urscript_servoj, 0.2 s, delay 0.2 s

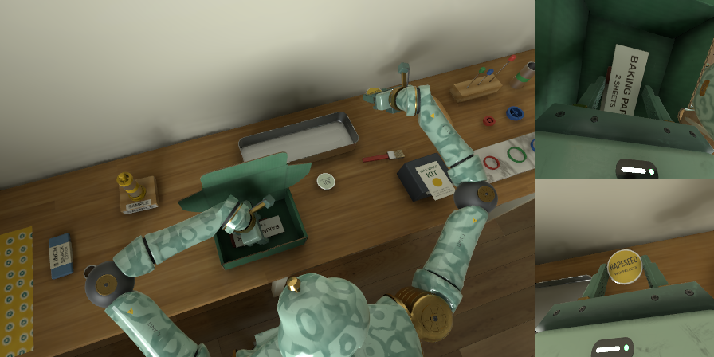R joints 126 55 -99 65 -109 63 -6, 766 -456 124, 72 0 -69, 2 -100 2, 58. L joints 131 33 -103 115 -89 73 -32, 476 36 35, 0 -35 -94, -100 -1 0, 66. Torso joints 149. Base. Camera 204 109 962, 41 -14 -90, -31 -95 0
servoj([2.1972, 0.9548, -1.7227, 1.1414, -1.9075, 1.0940, -0.1004]) # right
rq_move(122) # right
servoj([2.2832, 0.5674, -1.7949, 2.0101, -1.5594, 1.2675, -0.5543]) # left
rq_move(103) # left
set_torso([0.149])
set_base([0.000, 0.000, 0.0000])

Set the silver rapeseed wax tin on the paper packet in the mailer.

servoj([2.2178, 1.0251, -1.7232, 1.2893, -1.9306, 1.1078, -0.0685]) # right
rq_move(125) # right
servoj([2.3242, 0.5684, -1.7633, 1.9926, -1.5204, 1.3192, -0.5838]) # left
set_base([0.000, 0.000, -0.0001])
